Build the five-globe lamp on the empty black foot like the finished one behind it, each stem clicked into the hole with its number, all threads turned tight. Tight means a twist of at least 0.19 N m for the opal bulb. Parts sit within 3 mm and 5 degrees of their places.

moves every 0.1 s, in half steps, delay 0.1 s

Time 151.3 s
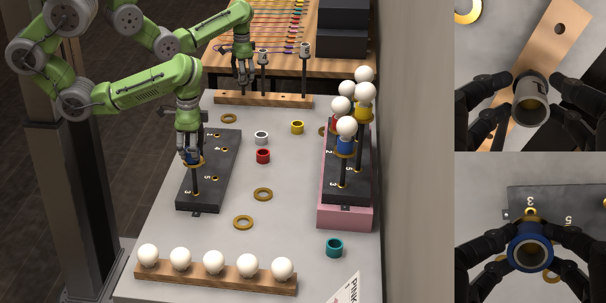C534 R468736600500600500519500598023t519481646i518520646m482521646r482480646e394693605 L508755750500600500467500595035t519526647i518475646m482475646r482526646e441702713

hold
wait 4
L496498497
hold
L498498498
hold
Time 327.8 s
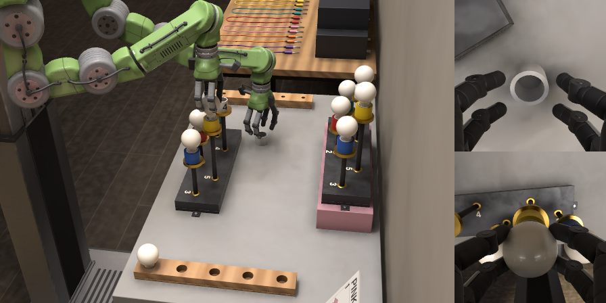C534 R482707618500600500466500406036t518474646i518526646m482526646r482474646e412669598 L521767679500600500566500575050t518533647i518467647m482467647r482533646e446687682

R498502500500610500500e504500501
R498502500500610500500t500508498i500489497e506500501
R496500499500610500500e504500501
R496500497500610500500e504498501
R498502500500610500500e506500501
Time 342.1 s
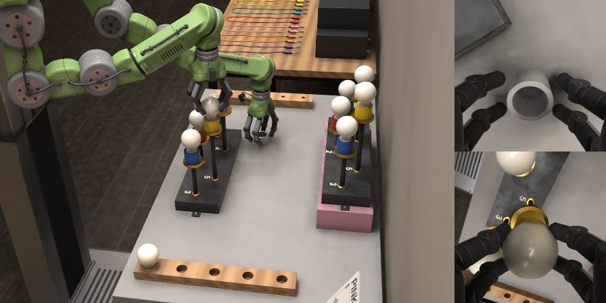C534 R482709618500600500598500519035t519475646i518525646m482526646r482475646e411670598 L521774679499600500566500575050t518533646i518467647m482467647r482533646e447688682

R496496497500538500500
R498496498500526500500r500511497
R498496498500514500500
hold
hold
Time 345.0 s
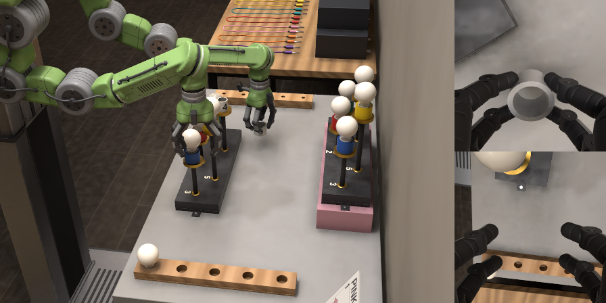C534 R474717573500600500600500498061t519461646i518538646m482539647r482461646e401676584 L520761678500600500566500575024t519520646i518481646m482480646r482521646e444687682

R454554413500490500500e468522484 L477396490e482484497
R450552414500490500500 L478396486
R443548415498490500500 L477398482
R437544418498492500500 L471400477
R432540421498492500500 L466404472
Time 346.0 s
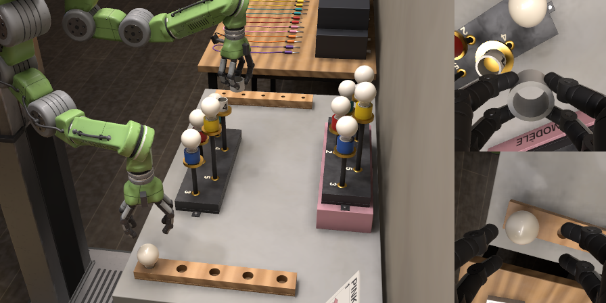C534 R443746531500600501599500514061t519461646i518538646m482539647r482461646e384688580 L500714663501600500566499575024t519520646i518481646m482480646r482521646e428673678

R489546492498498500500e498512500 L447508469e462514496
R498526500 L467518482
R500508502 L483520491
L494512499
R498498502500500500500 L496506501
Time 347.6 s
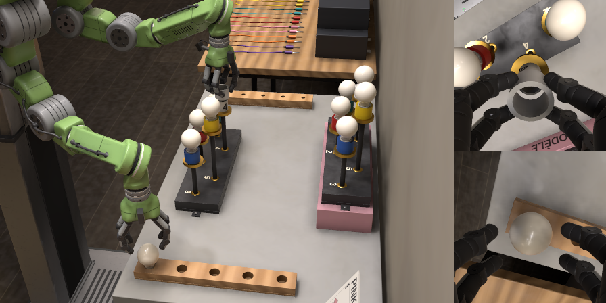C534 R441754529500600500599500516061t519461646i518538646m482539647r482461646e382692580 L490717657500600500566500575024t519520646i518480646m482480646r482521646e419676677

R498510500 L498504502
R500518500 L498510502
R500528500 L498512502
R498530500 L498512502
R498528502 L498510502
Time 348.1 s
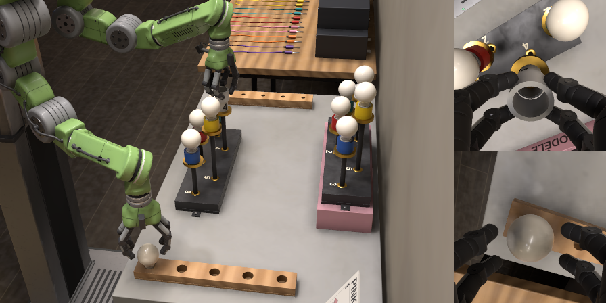C534 R441759529500600500599500516061t519461646i518538646m482539647r482461646e383693580 L490720657500600500566500575024t519520646i518480646m482480646r482521646e418677678

R498520502 L498514502
R498512502 L498522502
R498506502 L498526502
L500526502i501513496m501512496r501485495
L500520502
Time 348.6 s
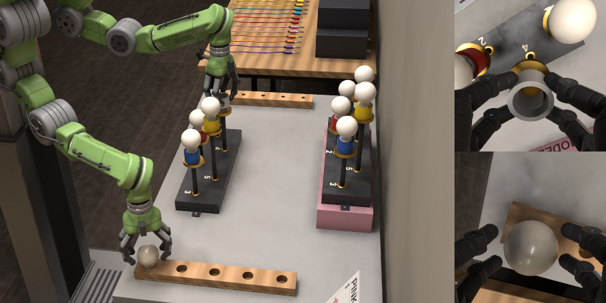C534 R441764529500600500599500516061t519461646i518538646m482539647r482461646e383695580 L490725657500600500566500575024t519520646i518480646m482480646r482521646e418680678

L498512502
L498508500
hold
Li501513495m501512496r501485494
Li501513495m501512496r501485494
Li501513495m501512496r501485494
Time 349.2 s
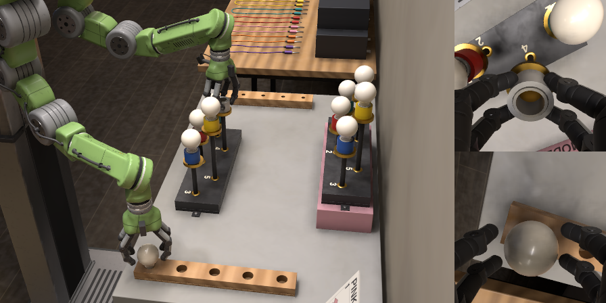C534 R441764529500600500599500516061t519461646i518538646m482539647r482461646e383695580 L490728657500600500566500575024t519520645i518480646m482480646r482521645e418682678

Rt500505500i500495500m500495500r500505500 Lt500495499i501507498m501507498r501492498
Rt500510500i500489500m500489500r500511500 Lt500499500i500501500m500501500r500499500
Rt500512500i500488500m500488500r500512500 Lt500501500i500499500m500499500r500501500
Rt500511500i500489500m500488500r500512500 Lt500502500i500499500m500499500r500501500
Rt500503500i500496499m500495499r500505499 L498490502t500502500i500498500m500498500r500502500
Rt500504499i500491498m500492498r500508498 L498472502t500503500i500498500m500498500r500502500
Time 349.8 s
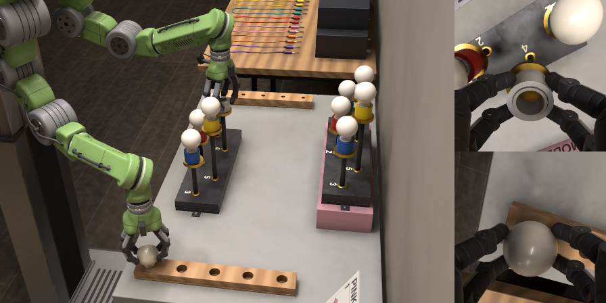C534 R441764529500600500599500516041t519472647i518529647m482528647r482471647e383695580 L490728657500600500566500575028t519522646i518478646m482478646r482523646e418682678

Rt500507498i500486496m500487496r500513496 L499458504t500508500i500491500m500492500r500508500
Ri500487497 L501456508m500492500
Ri500488497m500489497r500512497 L506460521
L518464548
L528470572
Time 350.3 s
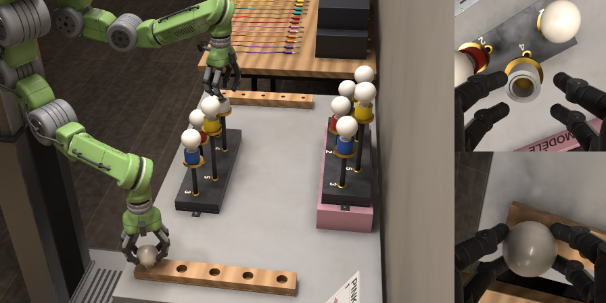C534 R441764529500600500599500516039t519472646i518527646m482527646r482472646e383695580 L491718661500600500566500575045t519530646i518469646m482470646r482530646e419677678

L531482591t500501501r500500501
L529496602
L527506604
R498490502 L527508604
R498470500e500500500 L529510602e527496533
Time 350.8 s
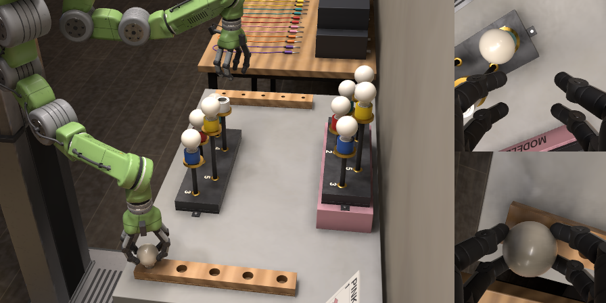C534 R441764529500600500599500516039t519472646i518527646m482527646r482472646e383695580 L500716686499600500566501575046t519531647i518469646m482469646r482531647e425675685

R498456500e500488500 L530510600
R500452502e502480498 L529510592
R507454509500492500500 L527506578
R518458523500480500500 L522504559
R534456540500464500500 L514500537
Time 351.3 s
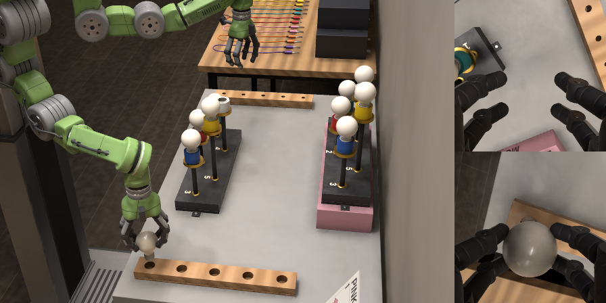C534 R442752531500600500598500520039t519472646i518527646m482527646r482472646e382692580 L508718710499600499566501575046t519531647i518469646m482469646r482531647e434674694

R547450557500448500500 L506500515
R554444564500434500500
R558440567502422500500
R559440569502414500500
R561440569502408500500 L498498500
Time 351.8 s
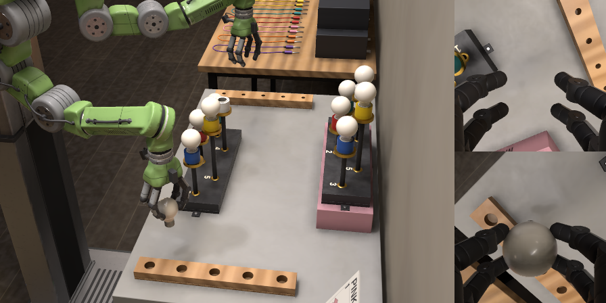C534 R456738547500600500571500571039t519472646i518527646m482527646r482472646e387686581 L509718714499600500566500575046t519531647i518469646m482469646r482531647e437674696

R559442571502404500500e542474501
R559442571500398500500e546476504 Le502502500
R557444571500392498500e548474506 Le502504500
R553444570502392500500
R551446570502392500500e553470511
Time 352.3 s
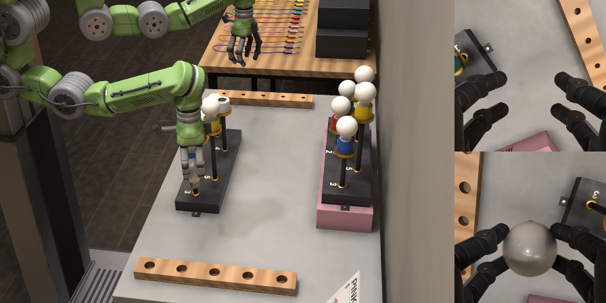C534 R473723566500600500483500599039t519472646i518527646m482527646r482472646e398678582 L510718714500600500566500575046t519531647i518469646m482469646r482531647e437674696

R551448570502392498500e553472513 Le502504500
R549452569502392498500
R547452569500392498500e547460520 Le502502500
R544454573500390498500e547460524 Le498496500
R542454576500392500500
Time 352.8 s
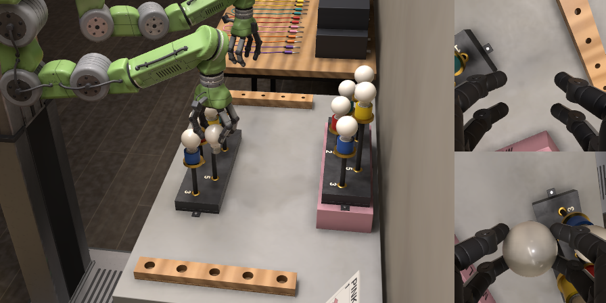C534 R487709586500600500407500537039t519472646i518527646m482527646r482472646e411668587 L510718714500600500566500575046t519531647i518469646m482469646r482531647e437675696

R539456580502392500500
R536460583502390498500e545464534
R532464589502392498500
R527468594502392498500e538472541
R520476599502394498500t499508498e535482547
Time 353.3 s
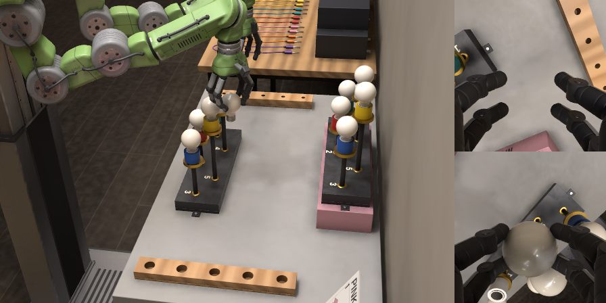C534 R498699609499600500420499440039t519472646i518527646m482527646r482472646e423655595 L510718714500600500566500575046t519531647i518469646m482469646r482531647e437675696

R509486603500398498500e524488549
R498494605502402498500e516494549
R488506605502408498500e508502548 Le502494500
R477520602502416498500e498514546
R468528594502424498500e493522543 Le504496501
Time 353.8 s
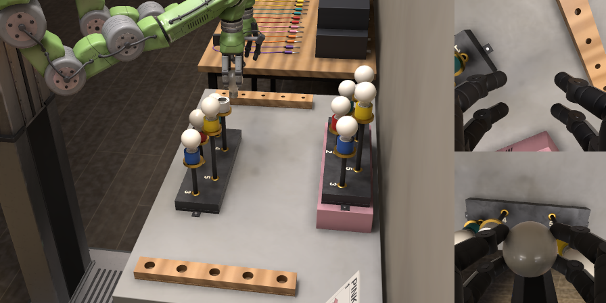C534 R499698638499600499500499400039t518472646i518527646m482527646r482472646e429652609 L510718714500600500566500575046t519531647i518469646m482469646r482531647e437675696

R462536583502434500500
R462534567500450500500
R470532546502466498500
R482528523502482498500
R491520507502492500500
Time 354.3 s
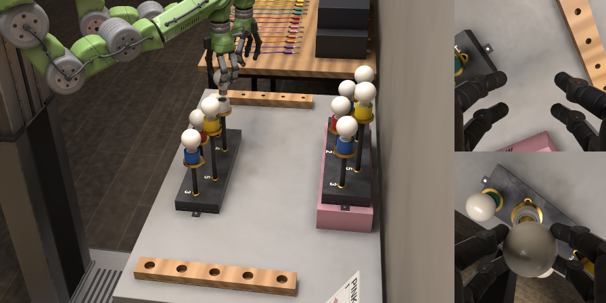C534 R491707657500600500547500412039t518472646i518527646m482527646r482472646e425657618 L510718714500600500566500575046t519531647i518469646m482469646r482531647e437674696

hold
hold
hold
R496498499
hold
R496498497
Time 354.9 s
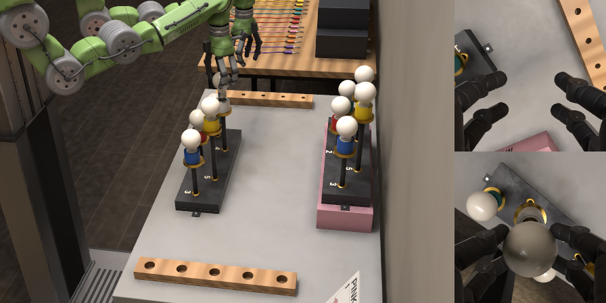C534 R490709658500600500549500413039t518472646i518527646m482527646r482472646e424659618 L510718714500600500566500575046t519531647i518469646m482469646r482531647e437674696

R497498495 L497496495
R495498495
hold
hold
L496498499
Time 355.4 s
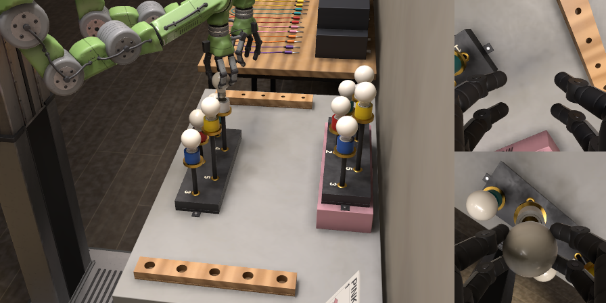C534 R490709657500600500548500413039t518472646i518527646m482527646r482472646e424659618 L510718714500600500566500575046t519531647i518469646m482469646r482531647e437674695

hold
R498500500
R500502500
R498508498
R498512498
R496512497
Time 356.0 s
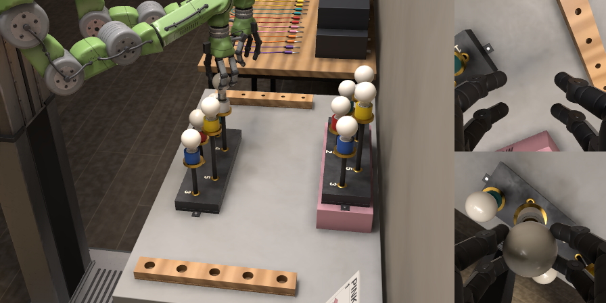C534 R490710657500600500548500413039t518472646i518527646m482527646r482472646e424659618 L509718714500600500566500575046t519531647i518469646m482469646r482531647e437674696

R496508497
R496512497
R498514500
R498512500
R496506497
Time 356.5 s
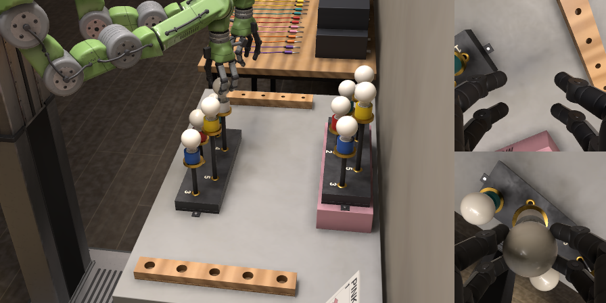C534 R490714658500600500548500412039t518472646i518527646m482527646r482472646e424661618 L509718714500600500566500575046t519531647i518469646m482469646r482531647e437674696

R496504497
hold
hold
R496502497498528500500
R496502497498560500500
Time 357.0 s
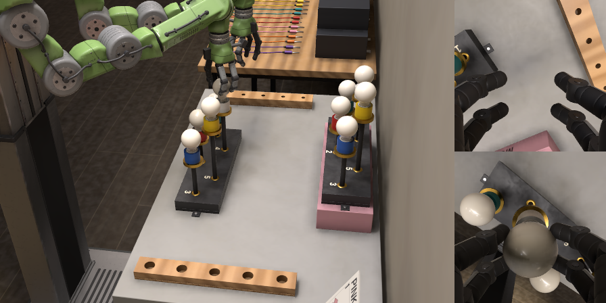C534 R490714658500600500546500411039t518473646i518527646m482527646r482472646e424662618 L509718714500600500566500575046t519531647i518469646m482469646r482531647e437674696

R498502498500586500500
R496502497500602500500
R496502497500610500500
R498502498500612500500
R498502498500612500500
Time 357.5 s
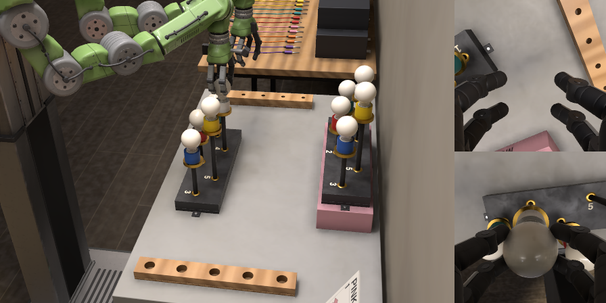C534 R490715657500600500462500408039t518473646i518527646m482528646r482472646e424666618 L509718714500600500566500575046t519531647i518469646m482469646r482531647e437674696

R496502499500612502500
R496502499500612502500
R498502498500612500500t501508497i499488497m499489498r499511497
R498502500500610500500
R496502499500612502500
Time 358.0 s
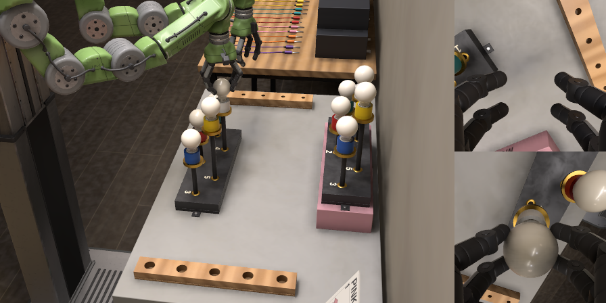C534 R490715657500600500401501486039t519473646i518528646m482528646r482473646e425672619 L509718714500600500566500575046t519531647i518469646m482469646r482531647e437674696

R496500497500612502500
R498500498500612500500
R498502500500612500500
R496500499500610500500
R498500498500610500500e504502503
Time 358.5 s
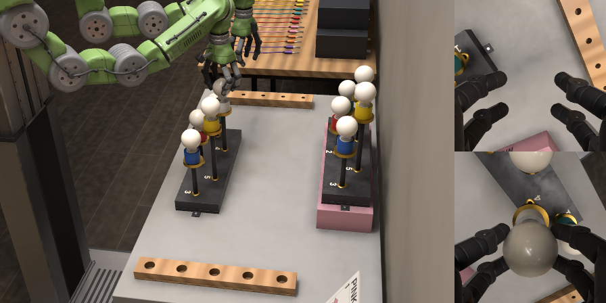C534 R490715657500600500438500578039t519473645i518528646m482527646r482472646e427676620 L509718714500600500566500575046t519531647i518469646m482469646r482531647e437674696

R498500498500610500500
R498500498500612500500e504502501
R498500500500612500500e504500501
R498500498500610500500
R498500498500610500500e502498500 Le502502500
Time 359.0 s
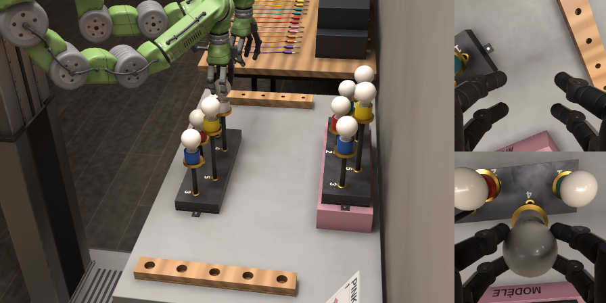C534 R490715658500600500536500593039t519473645i518527646m482527646r482472646e427677620 L509718714500600500566500575046t519531647i518469646m482469646r482531647e436674696

R498500498500610500500
R498500498500610500500
R498500498500608500500
R498500498500600500500
R496500497500582500500
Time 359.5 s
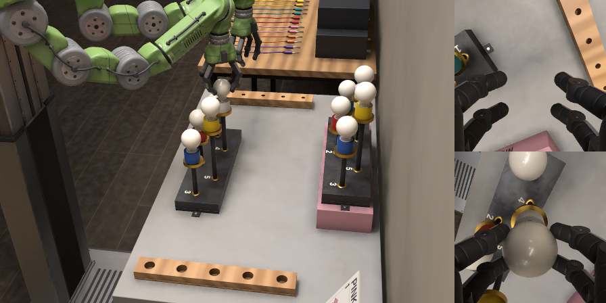C534 R490715658500600500598500518039t519473645i518527646m482527646r482472646e427678620 L509718714500600500566500575046t519531647i518469646m482469646r482531647e437674696

R496500497500560500500
R498500498500532500500
hold
hold
R496500497500500500500t499505499i500491498m500492498r500509498
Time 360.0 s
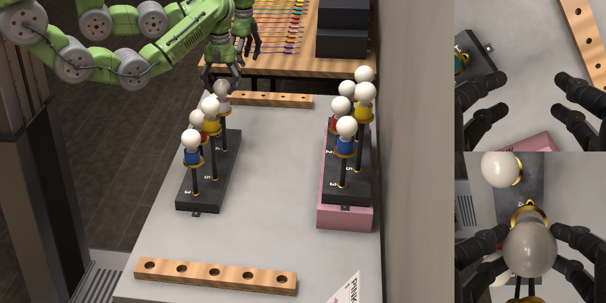C534 R490715657500600500598500481038t519473645i518527646m482527646r482472646e428680620 L509718714500600500566500575046t519531647i518469646m482469646r482531647e437674695

Rt500502500i500497500m500497500r500503500
Rt500499500i500501500m500501500r500499500
Rt500499500i500501500m500501500r500499500
Rt500499500i500501500m500502500r500499500
R496498497500494500500i500501500m500501500
R498498500500470498500
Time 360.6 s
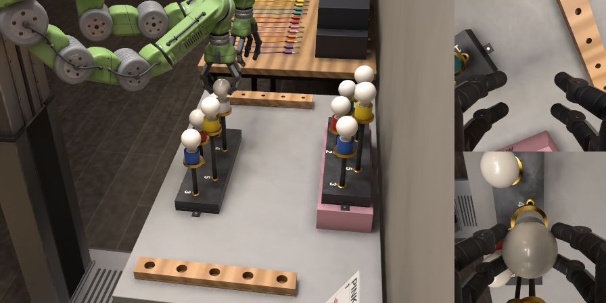C534 R490716657500600500598500481042t519471646i518529646m482529647r482470646e428680620 L509718714500600500566500575046t519531647i518469646m482469646r482531647e437674695

R498498498500442498500
R496498497500414500500
R496496497500396500500i500501500m500502500
R496498499500390500500
R496498497500388500500
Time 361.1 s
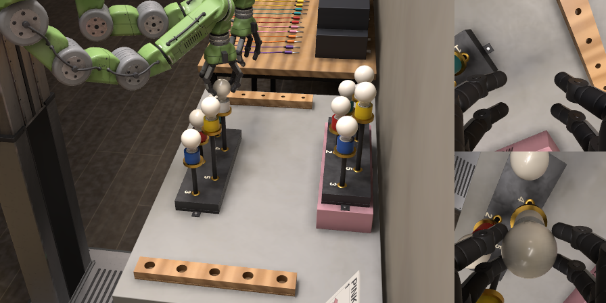C534 R490716657500600500591500541043t519471646i518530646m482529647r482470646e427679620 L509718714500600500566500575046t519531647i518469646m482469646r482531647e436674695

R496498497500388502500i500501500
R498498498500388500500t499499500r500499500
R496498497500388500500
R496498499500386500500
R496498499500386500500t500499501
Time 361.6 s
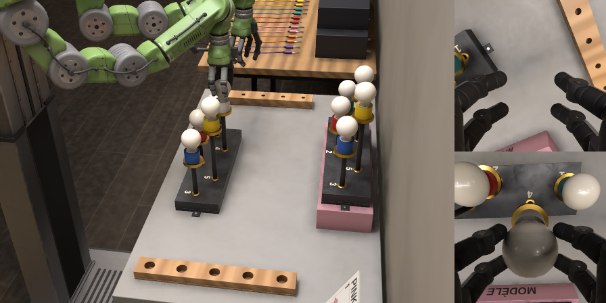C534 R490716657500600500510500599045t519470646i518531646m482531647r482469646e426675619 L509718714500600500566500575046t519531647i518469646m482469646r482531647e436674695

R496498497500388500500
R496498497500388500500i500501500
R498498498500388500500
R498498498500388500500
R496498497500386500500
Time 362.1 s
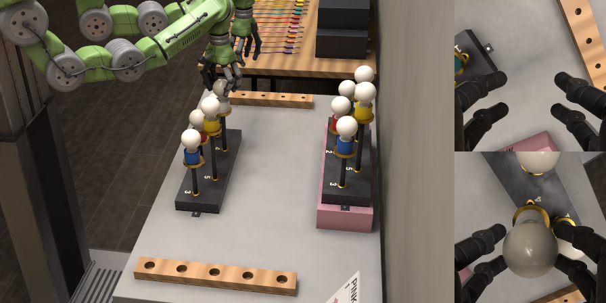C534 R490715657500600500418500557046t518469647i518531646m482531647r482469646e425671619 L509718714500600500566500575046t519531647i518469646m482469646r482531647e436674695

R496498497500386500500
R496498499502388500500
R498498500502388500500
R498498498500388498500
R496498497500388498500
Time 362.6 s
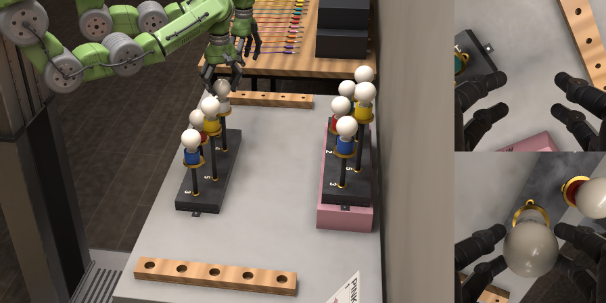C534 R490716658499600500410499456047t518469647i518531646m482531647r482469646e425667618 L509718714500600500566500575046t519531647i518469646m482469646r482531647e436674695

R496498497500388500500
R496498499500388500500
R498498498500388500500
R496500497500390500500
R498498498502398500500
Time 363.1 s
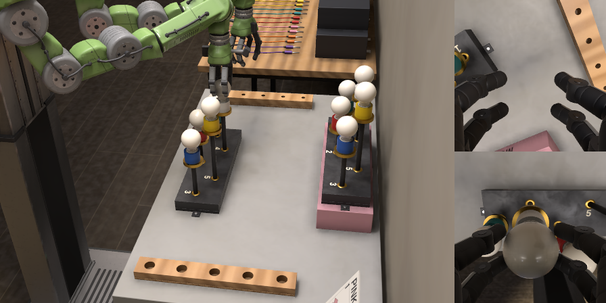C534 R490716658500600500494499400047t518469647i518531646m482531647r482469646e424662618 L509718714500600500566500575046t519531647i518469646m482469646r482531647e436674695

R496498499502416500500
R498496498500440498500
R496498497500468498500
R496498497500488500500
hold
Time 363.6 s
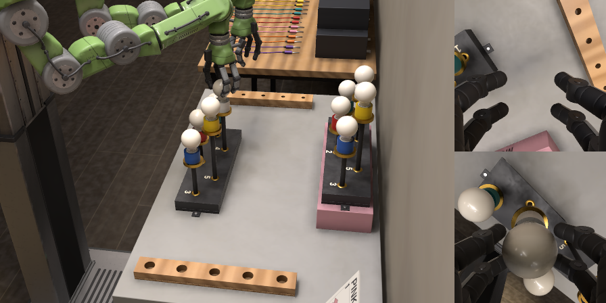C534 R490715657500600500558500418047t518469647i518531646m482531647r482469646e423659618 L509718714500600500566500575046t519531647i518469646m482469646r482531647e436674695

hold
R498500500500502500500t500503500i500498500m500497500r500502500
Rt500505500i500496500m500495500r500504500
R496498497t500505500
Rt500505500i500496500m500501500r500504500
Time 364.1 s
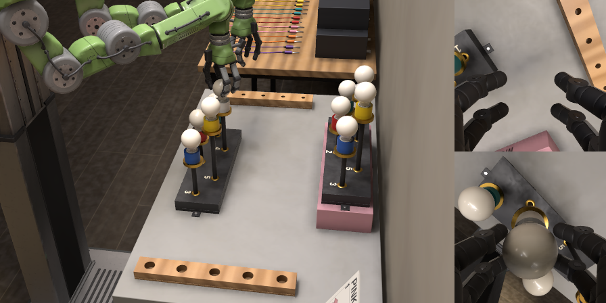C534 R490716658500600500558500419043t518471647i518530646m482529647r482470646e424658618 L509718714500600500566500575046t519531647i518469646m482469646r482531647e436674695

Rt500501500i500496501m500501500r500499501
R496498497500504500500i500496500r500499500
R496498497500528500500t500504499i500496499m500494499r500505499
R496498497500558500500t500509497i500492497m500488497r500510497
R496500497500584500500t500506499i500496499m500492499r500506499
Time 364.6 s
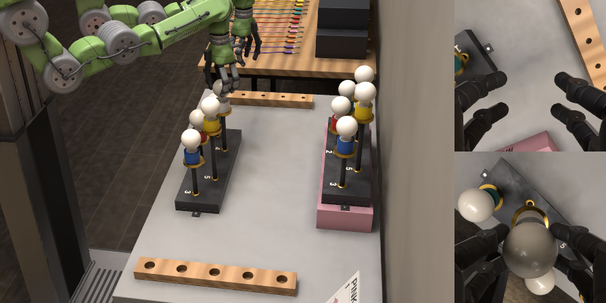C534 R490715658500600500551500414038t519473647i518526647m482530647r482471646e424659618 L509718714500600500566500575046t519531647i518469646m482469646r482531647e436674695

R496498497500602498500t500506499i500494499m500493499r500506499
R496498497500610498500t500506498i500493498m500492498r500507498
R496498499500612500500t500507498i500491498m500491498r500509498
R496498499500612500500t500508498i500490497m500489497r500510498
R498498500500612500500t500509498i500489497m500488497r500511498
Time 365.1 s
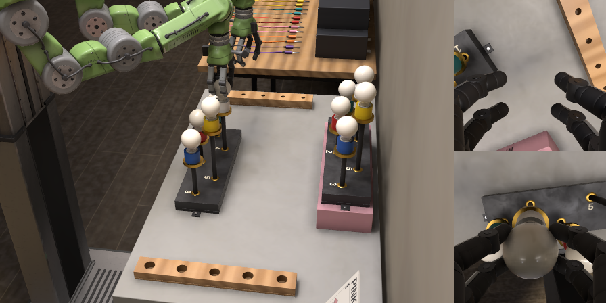C534 R490716657500600500462500408035t519475646i518526646m482527646r482473646e424664618 L509718714500600500566500575046t519531647i518469646m482469646r482531647e436674695

R496498499500612500500t500509497i500488496r500511497
R496498497500612500500m500487496
R496498499500612500500
R498498500500612500500
R498498500500612500500
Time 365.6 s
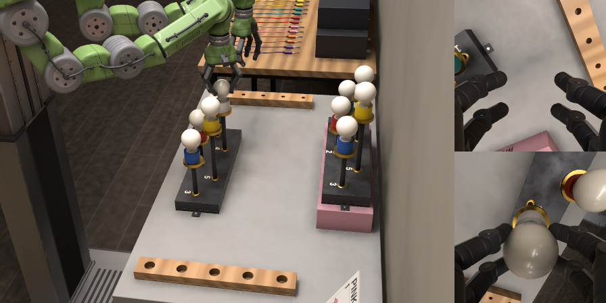C534 R490716657500600500401500488034t519476646i518526646m482527646r482474646e425670618 L509718714500600500566500575046t519531647i518469646m482469646r482531647e436674696

R498496500500612500500
R498496500500612500500
R498498500500612500500
R498496500500610500500
R498496500500610500500
